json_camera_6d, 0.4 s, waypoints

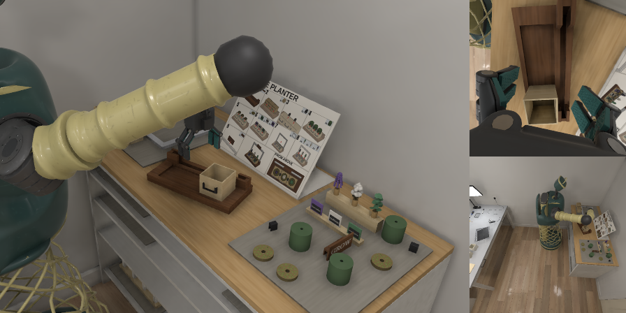R -111 -21 1498, -4 85 53, 78 -31 55, 102. Base. Camera 915, 4 -85 -53
{"arm": {"position": [-0.111, -0.021, 1.498], "rotation": [-0.631, -0.430, 0.646, 0.775, -0.310, 0.551], "gripper": 0.102}, "base": [0.000, 0.000, 0.000]}

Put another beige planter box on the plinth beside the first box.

{"arm": {"position": [-0.203, -0.073, 1.570], "rotation": [-0.198, -0.518, 0.832, 0.979, -0.068, 0.190], "gripper": 0.102}, "base": [0.000, 0.000, -0.001]}
